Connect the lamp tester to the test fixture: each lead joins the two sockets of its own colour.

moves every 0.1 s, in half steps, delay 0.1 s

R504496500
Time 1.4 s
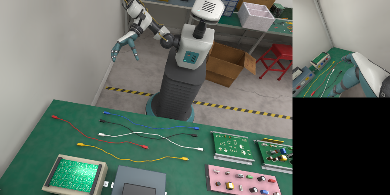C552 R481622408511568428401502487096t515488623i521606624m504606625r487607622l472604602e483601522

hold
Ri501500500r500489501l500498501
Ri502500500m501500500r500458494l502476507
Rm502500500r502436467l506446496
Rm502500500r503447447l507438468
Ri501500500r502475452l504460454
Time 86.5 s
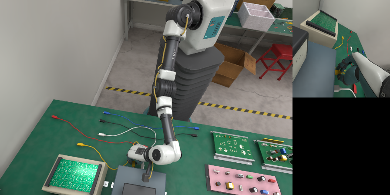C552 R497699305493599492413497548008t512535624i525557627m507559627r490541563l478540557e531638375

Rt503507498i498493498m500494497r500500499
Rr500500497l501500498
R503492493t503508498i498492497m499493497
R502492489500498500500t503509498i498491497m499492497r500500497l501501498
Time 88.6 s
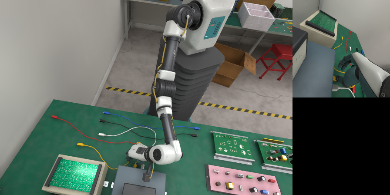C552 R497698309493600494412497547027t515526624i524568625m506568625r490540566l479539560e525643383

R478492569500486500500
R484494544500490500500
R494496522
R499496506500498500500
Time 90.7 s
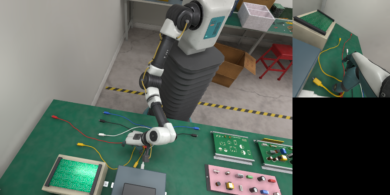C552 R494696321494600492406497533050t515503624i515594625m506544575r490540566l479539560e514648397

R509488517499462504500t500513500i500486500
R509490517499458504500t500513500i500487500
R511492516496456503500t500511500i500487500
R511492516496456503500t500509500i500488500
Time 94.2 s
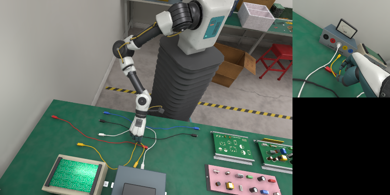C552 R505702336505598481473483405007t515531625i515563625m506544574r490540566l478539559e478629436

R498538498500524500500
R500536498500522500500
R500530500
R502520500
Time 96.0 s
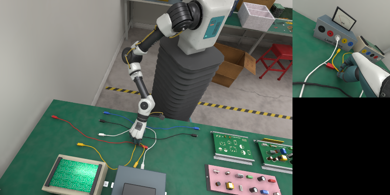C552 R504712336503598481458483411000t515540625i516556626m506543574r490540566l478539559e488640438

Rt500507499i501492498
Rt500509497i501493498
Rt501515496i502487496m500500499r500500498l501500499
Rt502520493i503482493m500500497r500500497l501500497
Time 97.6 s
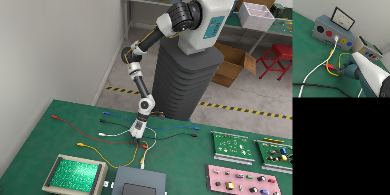C552 R502709337501598481455483413000t508549623i517546624m506547568r491541557l479540552e486638439

R462484523503534504500r499501499l500501499
R458488526505540505500r500502499
R457494529505542507500t506494501i498504501m500498499r500501501l500500501
R456498527505542507500m500496501r500499505l501499504
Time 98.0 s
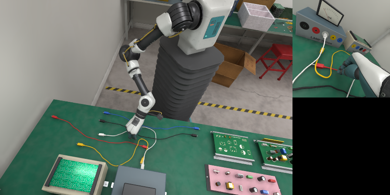C552 R494707342495598483436484425000t509549623i519546624m506547568r490542556l478542551e485637439

R456502525505542507500m500497503r500498507l501498506
R459508522507540507500t506500500i500500501m500498505r500499506
R467514518505534505500t506501500m500500502r500500502l500499502
R476516513503524504500t506500500i501501501m500500499r500500499l500500499
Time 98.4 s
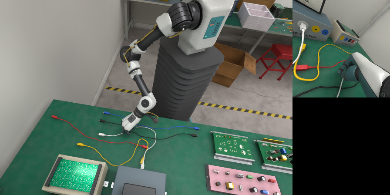C552 R486708347487599489419483444000t508547623i518546624m506544571r490541563l479539557e487639438

R485516509502514502500r500500498
R493510503502508500500m500500498
R498504502t505495501i500506502m501500500r500501500
Rt504495501i500507502m500500502r500500502l500500502
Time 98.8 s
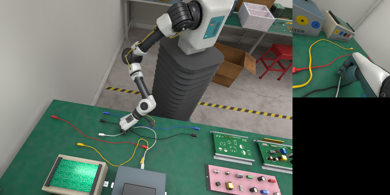C552 R483711349486599492414484452000t509547622i519545624m506544569r490541561l479540555e489640438

Rm500500504r500500503l500500503
Rt504497501i501505502r500499503
Rt504499501i501505502
Ri501505502
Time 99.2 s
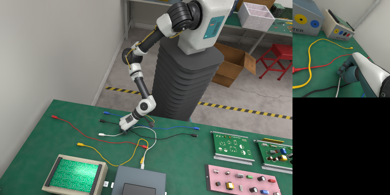C552 R483711349486599492414484452000t509546622i520546624m506544573r490540564l478539558e489640438

Rm500500499l501500500
Rt503498501r500500499l501500499
Rt503497501
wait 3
Rt503498500
hold
Ri501504501
Rt502499500i501503501m500500498r500501499l500500499
R504492497
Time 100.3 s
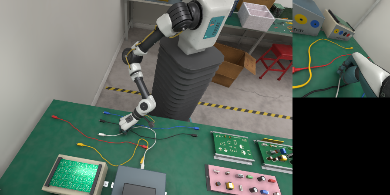C552 R483711349486599492414484452000t509545621i520546624m506544572r490540564l479539557e489640438

R510478498t502494502i501507503m500499500l500500499
R518464497t502486502i500514503m500500503r500500502l500500502
R522458498t502482502i499517502m500500504l500500502
R520462496t501487501i497514500
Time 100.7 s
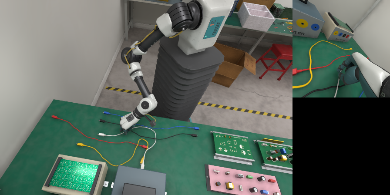C552 R485706349486599492414484452001t511534623i521558628m506544573r490541564l479539558e487639437

R514476497t501493501i497508499r500500502l500500501
Rt502499501
Ri498500499
hold
Rt501501500i498500499
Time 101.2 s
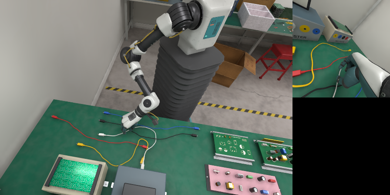C552 R486703348486599492414484452011t513528624i517565626m506544574r490541566l479539559e486638437

R502496500t501498501i499503501m500500502
Rt501488502i500515502m499501515
Rt501473502i503529502m498519539
Rt501465499i503532499m498543547
Rt501470497i506526496m501554535
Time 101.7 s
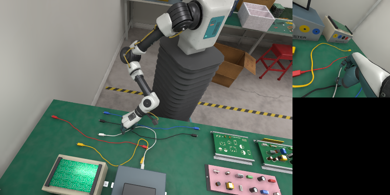C552 R486703348486599492414484452042t514511627i518587628m505550602r490541566l479539559e486638437

Ri505514496m502545514
Ri504508498m502527502
hold
Rt500502500i501499500m500499499
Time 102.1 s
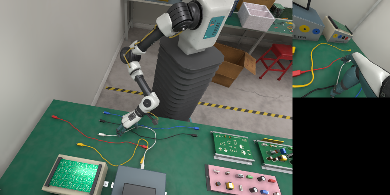C552 R486703348486599492414484452096t515488623i523604625m506604626r490541566l479539559e486638437

R509494496500496500500t500511502i500487501m500489500
R521488492500490498500t500516502i500486501m500489500
R540478486501482494500t500515501i500489500m500488500
R556470481500474492500t500511500i500490500m500489500
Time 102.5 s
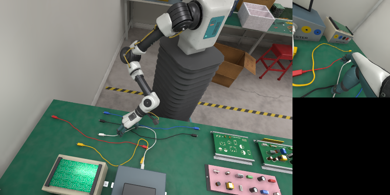C552 R489702347487599491416484448079t515500625i523592626m506595626r490541566l479539559e486638437

R567474477502468489500t500509500i500489500m500489500
R571488477502466489500t500511500i500489500m500488500
R571506475502466489500t500510500i500489500m500488500
R567520475502466489500t500508500i500488500m500488500
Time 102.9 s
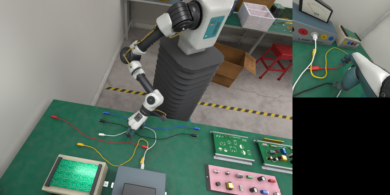C552 R501699343496599491427490432053t515512625i523580626m506581626r490541566l479539559e488640437

R553526480502470489500t500509500i500487500m500487500
R534524487500478492500t500510500i500488500m500487500
R517514495t500511500i500493500m500494500
R508506499500496498500t500502499i500497499m500498499
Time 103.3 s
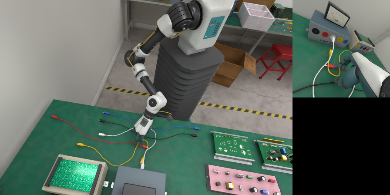C552 R510704339503600491440495420027t515523625i523565626m506566626r490541566l479539559e493644437

Rt501516495i499491497m500491496r500500498l500500499
Rt500504499i500498499m500498499r500499500l500500501
Rt501519494i499491497m500491497r500500498l500500499
R502502500502500500500t503529487i498486495m499487494r500500497l501500497
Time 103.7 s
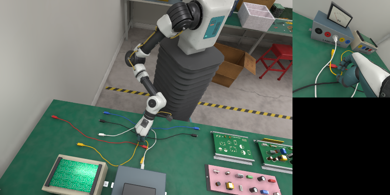C552 R510704339504600491441495419010t516534622i523558624m506560623r490541565l478539559e493644437

R502514500506500499500t505535481i497483492m499483491l501500497
R504528497510500498500t499486505i501509503m500508504r500500502l500500501
R504536497512500498500r500500502l500500502
R504534497
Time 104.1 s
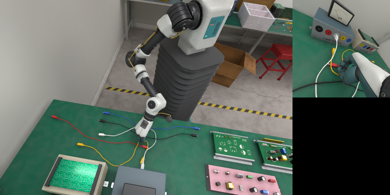C552 R510708339505600496441499419000t516545620i522557624m506555622r491540564l479539558e495646436

R502526500504500499500r500500501l500500501
R502516502
R502506500
R502502500i501501500
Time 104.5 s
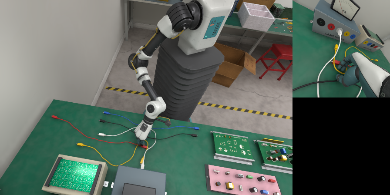C552 R511713339505600498441502419017t515531624i523562625m506563625r491540566l478539559e498647435

hold
hold
Ri500502500
Rt500505500i500497500m500496500
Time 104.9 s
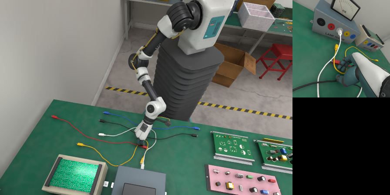C552 R510713339505600498441501419017t515530624i524562625m506563625r491540566l478539559e498647435

hold
Rm500495500
Rt500504500i500496500m500496500
Rt500504500i500496500m500496500
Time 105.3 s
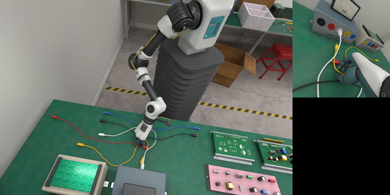C552 R510713339505600498441501419008t515535624i524559625m506558625r491540566l478539559e498647435

Rt500504500m500496500
Rt500504500i500496500m500496500
Rt500504500i500496500m500496500
Rt500505500i500496500m500496501
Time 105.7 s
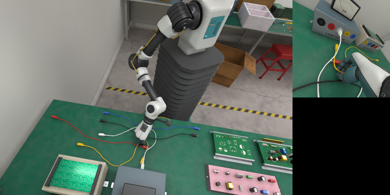C552 R511713339505600498441502419000t515539625i524554625m506553625r491540566l478539559e498647435

Rt500506500i500495500m500496501
Rt500507500i500495500m500496501
Rt500507499i499494499m500495500
Rt500510496i498495498m500496498
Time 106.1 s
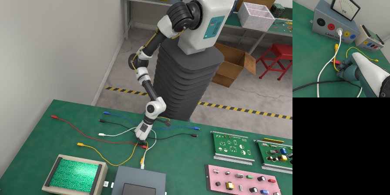C552 R510713339505600498441501419000t515539626i525551626m506550626r491540566l478539559e498647435

Rt501520494i497491497m499491496r499500497l501500498
Rt502525491i496489495m499489494
Rl501500497
Rr500500497
